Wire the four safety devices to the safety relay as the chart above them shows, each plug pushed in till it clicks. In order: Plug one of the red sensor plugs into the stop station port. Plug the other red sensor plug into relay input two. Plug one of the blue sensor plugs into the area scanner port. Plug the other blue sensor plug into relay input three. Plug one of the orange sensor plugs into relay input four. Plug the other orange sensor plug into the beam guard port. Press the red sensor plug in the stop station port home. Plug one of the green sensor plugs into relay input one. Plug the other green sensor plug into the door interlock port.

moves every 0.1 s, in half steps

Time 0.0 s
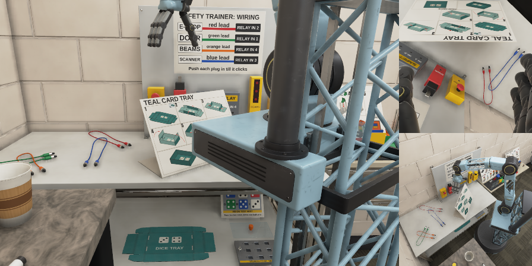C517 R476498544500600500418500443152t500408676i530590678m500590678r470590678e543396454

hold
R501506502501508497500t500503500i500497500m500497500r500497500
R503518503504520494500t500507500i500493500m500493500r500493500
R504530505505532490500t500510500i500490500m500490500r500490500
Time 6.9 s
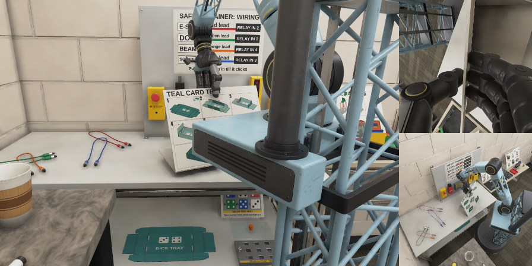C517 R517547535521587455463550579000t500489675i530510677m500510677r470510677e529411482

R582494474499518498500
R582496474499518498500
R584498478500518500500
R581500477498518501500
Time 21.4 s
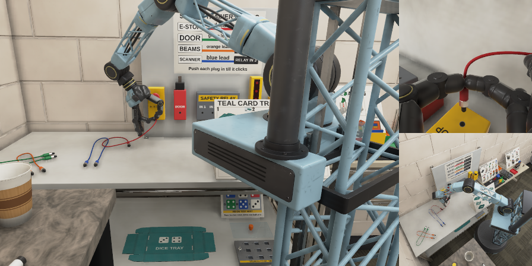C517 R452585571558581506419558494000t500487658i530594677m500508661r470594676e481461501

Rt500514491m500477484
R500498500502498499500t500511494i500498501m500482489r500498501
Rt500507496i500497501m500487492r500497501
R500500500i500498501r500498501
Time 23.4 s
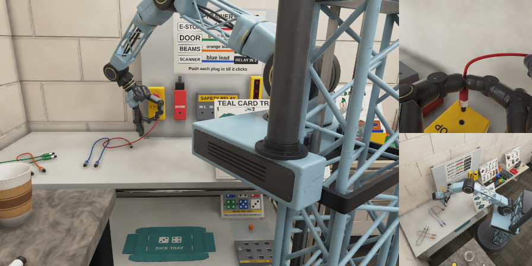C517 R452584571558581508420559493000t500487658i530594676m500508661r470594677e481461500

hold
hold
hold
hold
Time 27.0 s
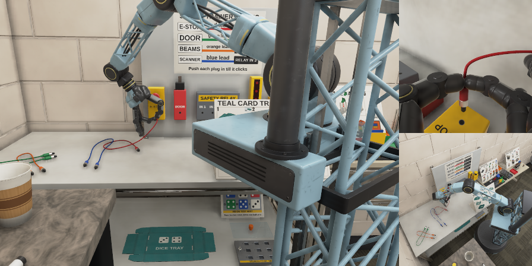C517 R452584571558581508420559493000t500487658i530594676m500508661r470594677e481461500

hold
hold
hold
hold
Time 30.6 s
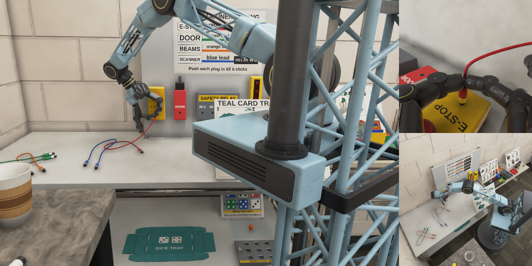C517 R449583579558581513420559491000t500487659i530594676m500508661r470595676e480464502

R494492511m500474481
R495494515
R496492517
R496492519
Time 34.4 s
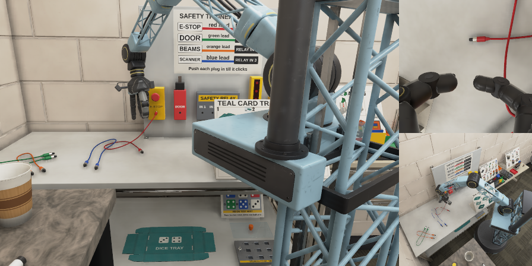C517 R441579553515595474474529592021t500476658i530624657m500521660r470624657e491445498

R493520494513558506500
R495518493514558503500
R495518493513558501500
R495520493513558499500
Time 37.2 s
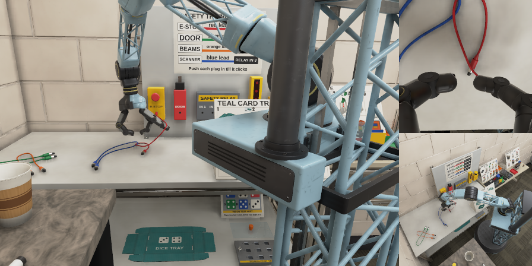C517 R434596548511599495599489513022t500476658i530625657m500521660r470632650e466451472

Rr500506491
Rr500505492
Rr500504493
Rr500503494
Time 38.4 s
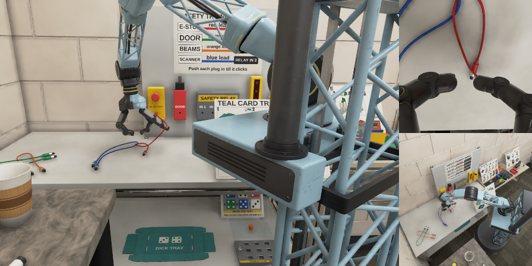C517 R434596548511599495599489513022t500476658i530625657m500521660r470631651e466451472

Rr500504494
Rr500504494
Rr500504493
Rr500504493
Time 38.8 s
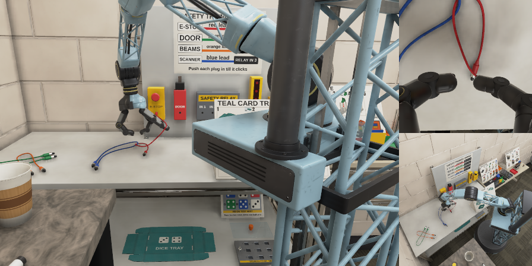C517 R434596548511599495599489513022t500476658i530625657m500521660r470631651e466451472

Rr500504493
Rr500504493
Rr500504493
Rr500504493
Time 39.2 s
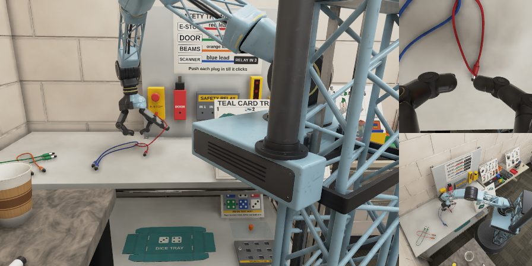C517 R434596548511599495599489513022t500476658i530625657m500521660r470631651e466451472

Rr500504493
Rr500504493
Rr500505493
Rr500505493
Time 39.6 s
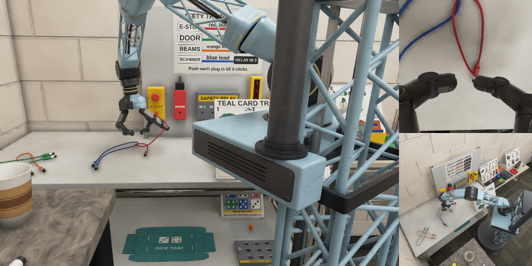C517 R434596548511599495599489513022t500476658i530625657m500521660r470631651e466451472

Rr500505493
Rr500505493
Rr500504493
R506500498500496500500r500504493
R516500496501488502500r500504493
R528502495501478504500r500504493
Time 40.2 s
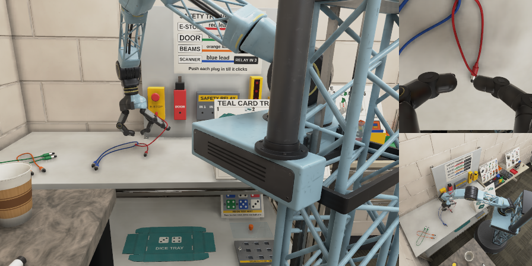C517 R435596548511599496598490518022t500476658i530625657m500521660r470631650e467450472

R535500497500470504500r500504493
R539500496498468507500r500504493
R539502496497468510500r500499501
R540500497496468512500r500497503
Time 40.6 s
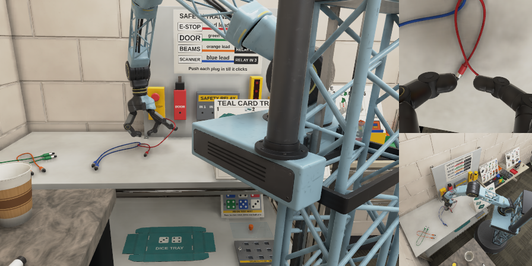C517 R442596547507600497593494537022t500476658i530625657m500521660r470631650e474443476

R539500500492468514500r500496504
R537500501489470515500r500498502
R533500502488472518500
R533498502486474518500
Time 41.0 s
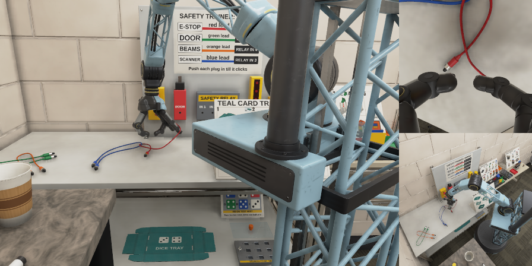C517 R451597547496600491579508561022t500476658i530625657m500521660r470624658e487438487

R527490504482478520500r500502498
R521478505478484521500
R512466508475490525500
R505458509475496525500r500502497
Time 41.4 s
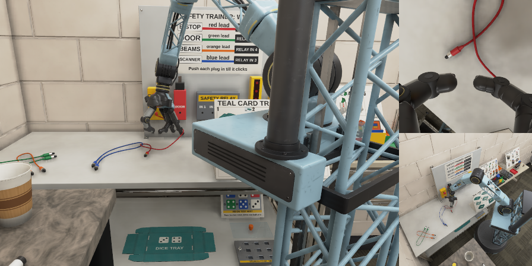C517 R455593547486596478568526568022t500476658i530625657m500521660r470624658e503436499

R502454510475500525500
R493450505479504519500r500504496
R486444501487508511500r500504495
R478440493495510504500r500505494
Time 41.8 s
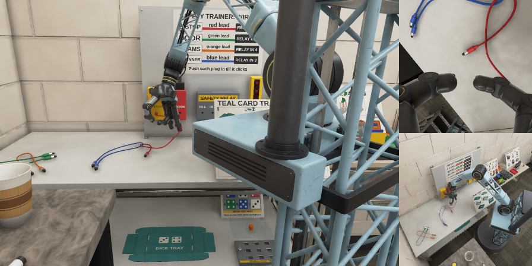C517 R453581548470588464563546562022t500476658i530625657m500521660r470623659e513434503

R475436490500510500500i500499500r500503496
R477442490503510497500r500503497
R482450492502510495500i500500499r500503497
R487466494503506497500
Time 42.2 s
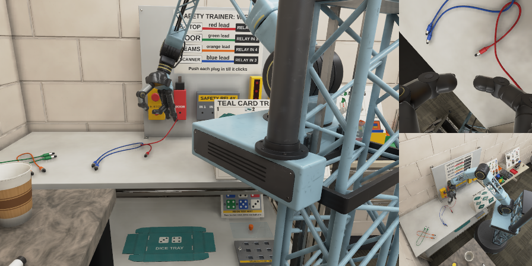C517 R448569546469589467569544558022t500476658i530623658m500521660r470621660e513427495

R495486498r500504496
R500496500r500505495
Ri500501499r500506494
Rr500506493
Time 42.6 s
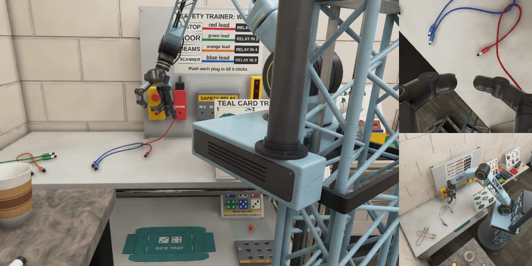C517 R447567546469590468569544558022t500476658i530623658m500521660r470621660e513426494

R504510500r500507492
R509532501r500507492
R511550502i500502500r500507491
R511558502499500498500i500501500r500505494
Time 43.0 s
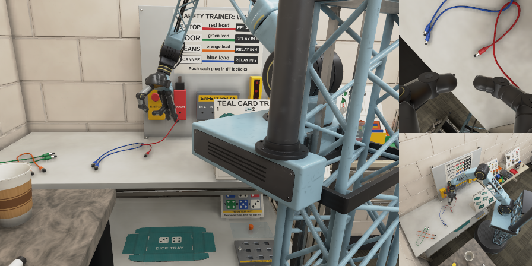C517 R449573546470590468569544558022t500476658i530624657m500521660r470624658e512428497

R511558502r500502498
R509556501i500501500r500501499
R506552500
R504544500
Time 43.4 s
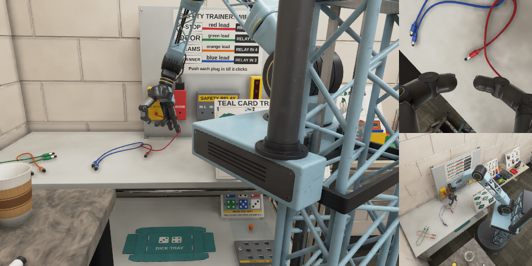C517 R451585547470590468569544558022t500476658i530625656m500521660r470622659e510435503

R503530501i500499500r500505496
Ri500501499r500505495
Ri500503497
Rt500502500i500503497m500498500r500501499
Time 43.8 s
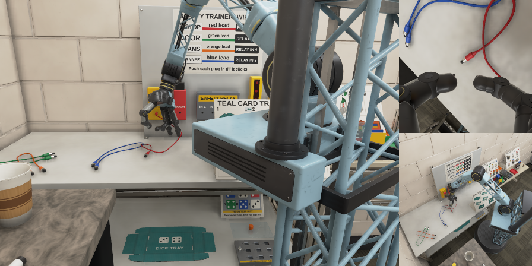C517 R451589547470590468569543558022t500476658i530622660m500521660r470626655e510437504

Rt500505500m500495500r500499501
hold
Rt500504500m500495500
Rt500503500m500495500
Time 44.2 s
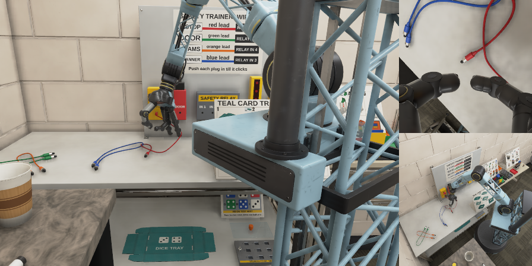C517 R451589547470590468569543558013t500480658i530621661m500517660r470625656e510437504

Rt500503500m500495500
Rt500503500m500495500
Rt500504500m500495500
Rt500504500m500495500
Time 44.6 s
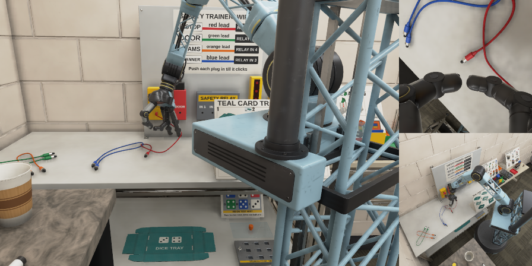C517 R451589547470590468569543558006t500483658i530621661m500512660r470625656e510437504

Rt500504500m500495500
R499498498498502501500t500504500m500495500
R490486497496502506500t500505500m500495500
R481474495493502509500t500505500
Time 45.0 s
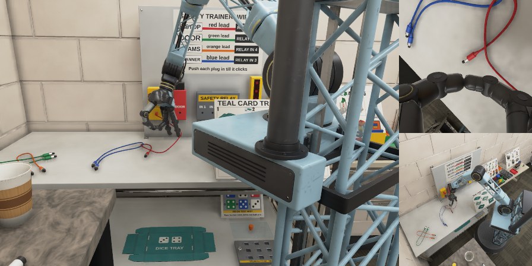C517 R450588546469589467569545557000t500487659i530621661m500507661r470625656e511437504

R479460491491504510500t500505499m500496499
R480450486493508509500t500506499
R485442482495510508500t500506498
R487440484494510507500t500506498
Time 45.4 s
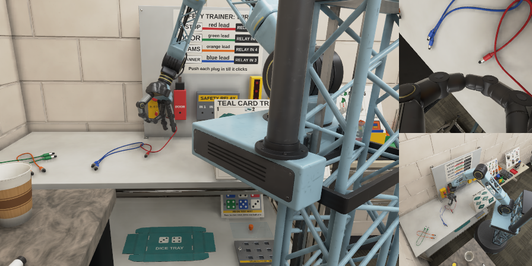C517 R446579544462586465568552552000t500489660i530621661m500507662r470625656e515432502

R490450487496508506500t500503497m500494496r500499501
R492464490498506505500t500507495i500501499m500487492r500495505
R498480494497504503500t500512491i500498502m500479485r500493506
Rt500516488i500495504m500474480r500493506
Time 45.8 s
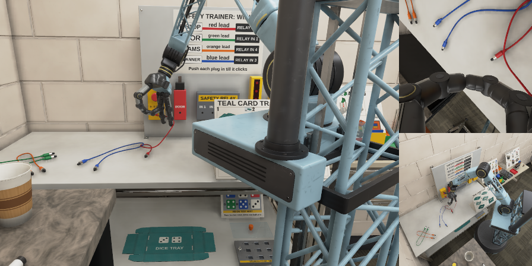C517 R444569541457583465569556546000t500490659i530619662m500507661r470622660e518427498

Ri500493505m500474481r500492506
Ri500493505r500492506
Rt500515490i500492505r500492506
Ri500492505r500492505
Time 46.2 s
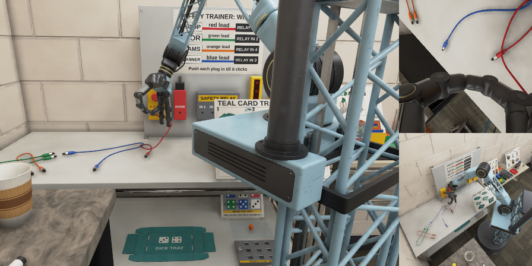C517 R444569541456583464569556546000t500490658i530611668m500507661r470612667e518427499

Ri500492505r500492505
Ri500492505r500492505
Ri500493504r500492505
hold
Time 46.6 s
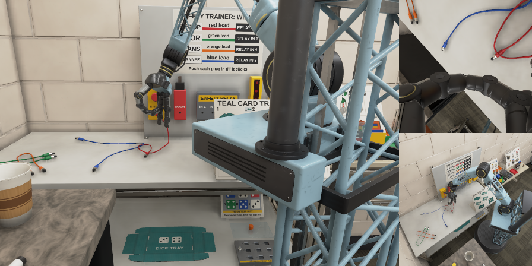C517 R444569541456583464569556546000t500490658i530602674m500507661r470603673e518427499

Rr500496502
Rt500507495i500499500m500488492r500500499
Rt500505496i500494503m500492494r500496502
Rt500503497i500491504m500494495r500491504
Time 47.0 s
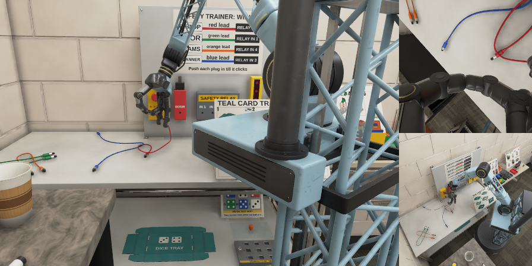C517 R444569541456583464569556546000t500490658i530598675m500507661r470599674e518427499

Rt500502497i500491504m500496496
Rt500500499i500495502m500499498
Rt500499499i500503498m500499499r500503498
Ri500511494m500499499r500510495
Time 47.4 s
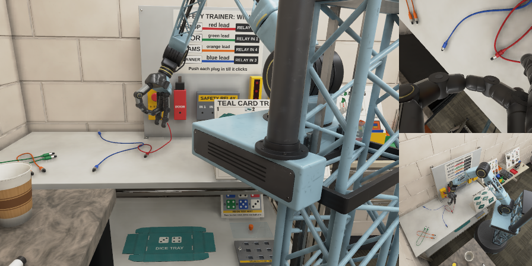C517 R444569541456583464569556546000t500489657i530591678m500509660r470591678e518427499

Ri500514493r500514493
Ri500513493r500513493
Ri500509495r500509495
Ri500506496r500506496
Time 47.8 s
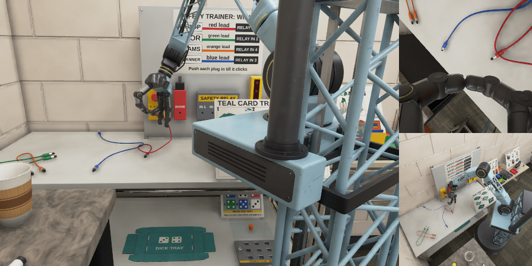C517 R444569541456583464569556546000t500488657i530605671m500508660r470605671e518427499

Rt500501500
Ri500503499
Ri500502499r500502499
Rm500498499
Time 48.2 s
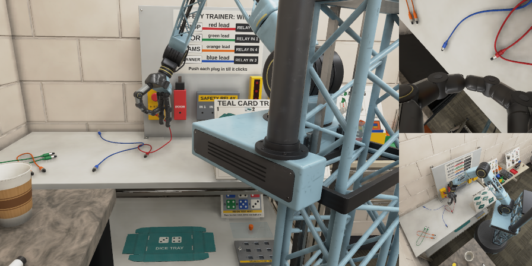C517 R444569541456583464569556546000t500488657i530611668m500508660r470609668e518427499

hold
Rt500502499
hold
hold
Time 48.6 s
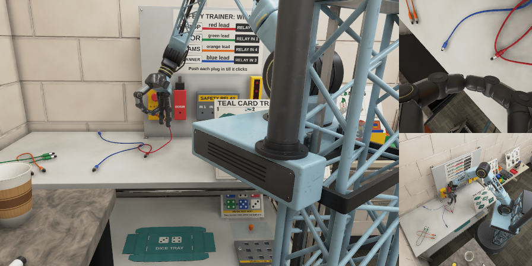C517 R444569541456583464569556546000t500488657i530610668m500508660r470611668e518427499

hold
Rt500499500i500502499m500501500r500502499
Rt500493500i500508494m500508500r500508494
Rt500487502i500513490m500514501r500512490
Rt500487501i500512490m500514501r500512490
Rt500491500m500509500
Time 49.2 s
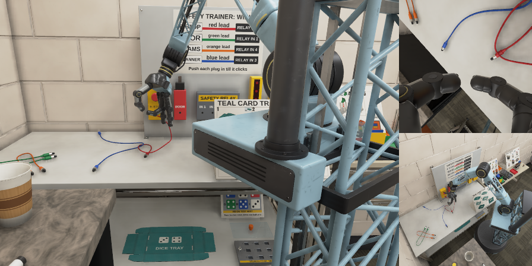C517 R444569541456583464569556546017t500479658i530621660m500520660r470621660e518427499

Rt500496500m500503500r500504497
hold
hold
R501508497504506494500t500501500
R500520496509516486500m500499500
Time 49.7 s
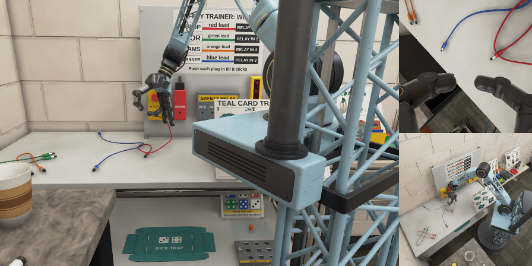C517 R444570541457584466571554545024t500475658i530624657m500523660r470625657e517427498

R499532492513524478500
R498542490514530471500
R498546490515534466500e431496445
R498548490515534462500e429506450
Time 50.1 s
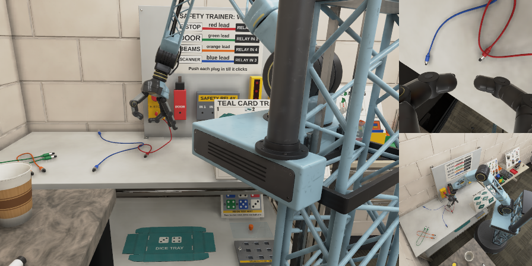C517 R444579540470593482588535532023t500476658i530624657m500522660r470625657e506425489

R499548492513534461500e428516457
R497548493509534462500e420526460
R497548493507534463500e411538457
R497546493507532463500
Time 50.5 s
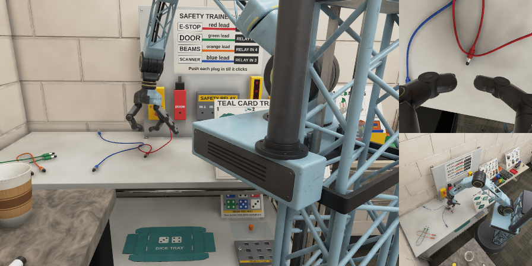C517 R445590538493599492599507509023t500476658i530624657m500522660r470625657e490431481

R498538494505526468500
R499528496502520478500
R500518500501512487500
R500506500502504493500
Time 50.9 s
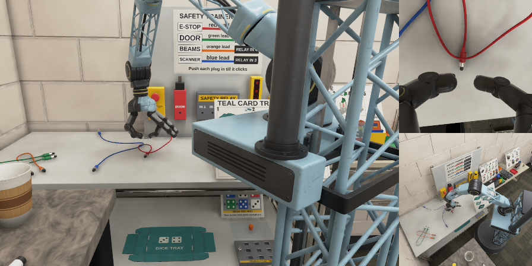C517 R445596538509599494599490494023t500476658i530624657m500522660r470625657e477439475

hold
hold
hold
hold
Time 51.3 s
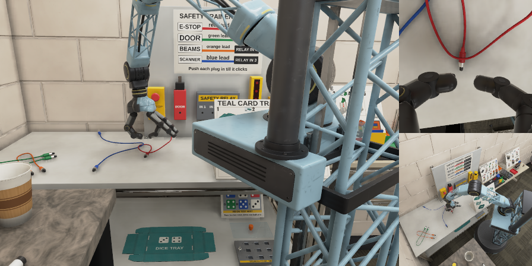C517 R445596537511599494599489494023t500476658i530624657m500522660r470625657e476440474

R501522508500508504500
R505544518501518508500
R506560526502522510500
R504560522502520512500
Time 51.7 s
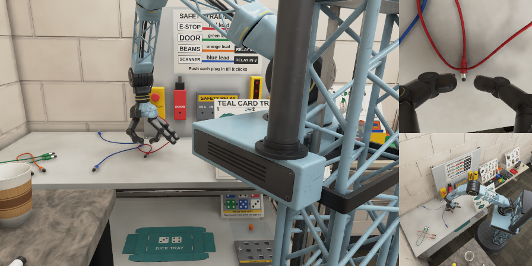C517 R445604541506600494598493483023t500476658i530624657m500522660r470625657e475444480

R504554516502516510500
R504544509
R501534504501504502500
R500526500
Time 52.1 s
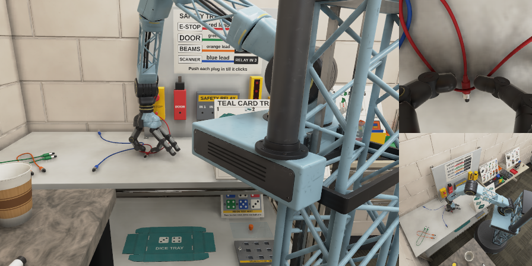C517 R446614543501600494597498475022t500476658i530624657m500522660r470625657e475450486

R501514502
hold
hold
Rt500501501m500499501
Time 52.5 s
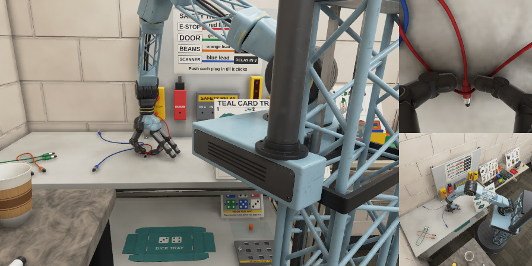C517 R446616543501600494597498475021t500476657i530624657m500521659r470625657e475451486

Rt500504501m500496501
hold
Rt500505500m500495501
Rm500501500
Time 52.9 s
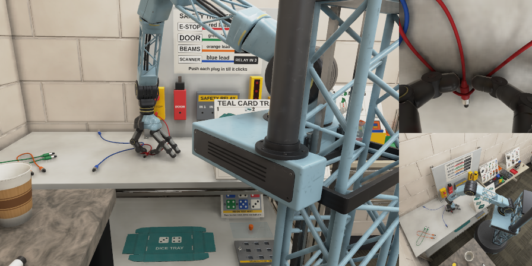C517 R446616543501600494597498475015t500480658i530624657m500518660r470625657e475451486

Rt500504500m500501500
Rt500504500
hold
Rt500504500
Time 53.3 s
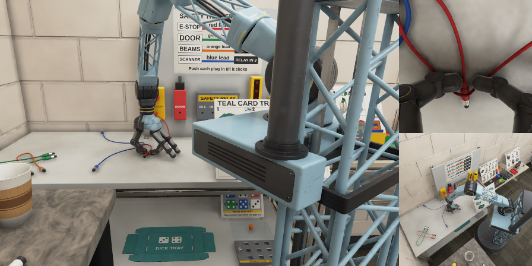C517 R446616543501600494597498475012t500484658i530624657m500519659r470625657e475451486

Rt500504500
hold
Rt500504499
Rt500504499
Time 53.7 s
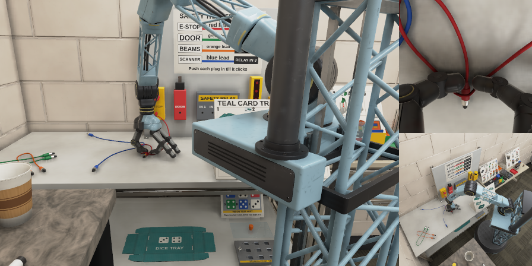C517 R446616543501600494597498475008t500488658i530624657m500519659r470625657e475451486

hold
Rt500503500
Rt500503500
Rt500503500
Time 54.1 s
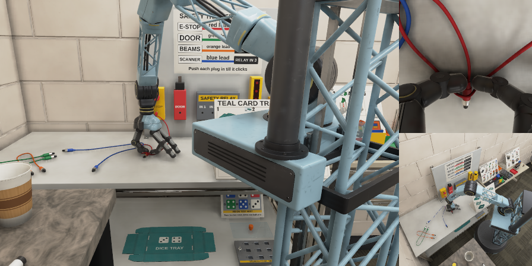C517 R446616543501600494597498475005t500491658i530624657m500519659r470625657e475451486

Rt500501498i500500501m500497499r500499501
Rt500501498i500498502m500495498r500497503
R500500500506498493500i500496504r500496503
R498494501509498486500t500501499i500493506m500495499r500496503
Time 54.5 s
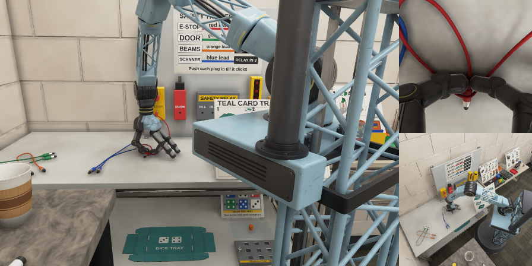C517 R446616543504600497597495476000t500492656i530622659m500515658r470621660e473452485

R495490498515498477500t500501499i500493506m500497499r500497502
R496488501520498473500t500502499m500496499r500494504
R497490508524498474500t500503498i500495503m500496498r500494505
R499492513527496477500i500497502m500495498
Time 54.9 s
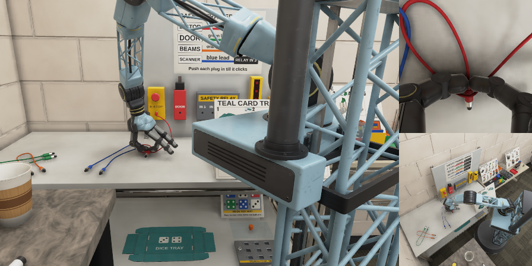C517 R446614545521597511595482475000t500492656i530615665m500514658r470616664e460457468

R501496519528494483500t500504498i500496502m500494497r500496503
R502498521525494488500t500504498i500497502m500493497r500496503
R503498529518496491500t500505498i500496503r500496502
R503498535510498494500i500497502m500492496r500497502
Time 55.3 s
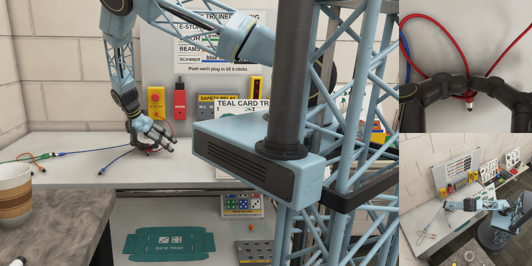C517 R446613551528592526594478476000t500493656i530611667m500514659r470611667e452464456

R502488533501500502500m500493497
R506476526490502508500t500503499i500499500m500496498
R505460513482504514500t500502499i500503498m500498499r500502499
R502452499474506516500i500505497r500504497
